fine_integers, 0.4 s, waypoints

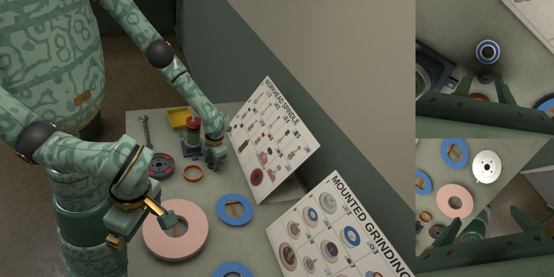R 469 -239 278, 0 0 -100, 0 -100 0, 110. L 450 241 13, 0 0 -100, 86 -52 0, 48. Base. Camera 684 -469 811, -25 70 -67, 92 39 6
46876,-23888,27829,-31412,2,10,11000,45014,24072,1258,-27343,-15396,52,4842,0,0,0

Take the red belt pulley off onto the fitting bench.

46862,-23854,27841,-31414,1,3,11000,44848,24166,7255,-27316,-15393,52,4845,2,-3,0
